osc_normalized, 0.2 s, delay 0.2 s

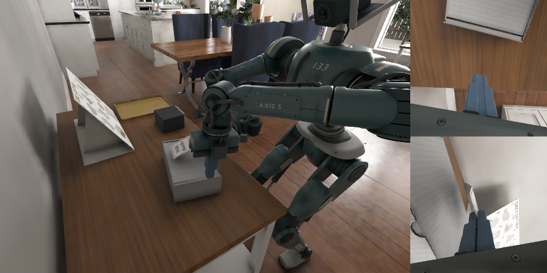R 497 0 130, 100 0 -10, 10 0 100, 0. L 526 206 164, 8 0 -100, -100 -1 -8, 0. Base. Camera 668 599 551, -26 -79 -55, -95 30 2

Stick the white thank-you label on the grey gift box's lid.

[-0.002, -0.009, -0.075, 0.000, 0.000, 0.000, 0.99, 0.067, -0.257, -0.017, 0.006, 0.014, -0.002, 1.00, 0.000, 0.000, 0.000]
